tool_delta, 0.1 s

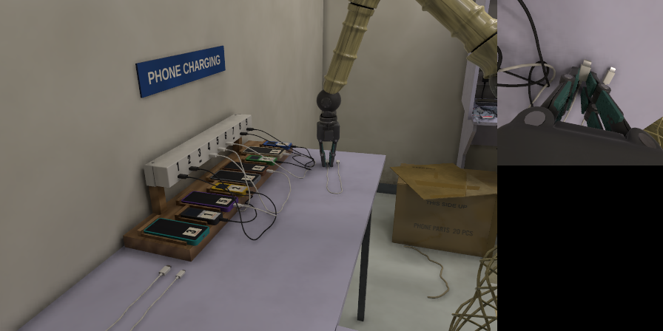R 271 538 1396, 0 100 0, 99 0 -13, 15. Base. Camera 1356, -2 36 93, 100 5 0

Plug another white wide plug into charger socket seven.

R499499483500500499485 B500500500
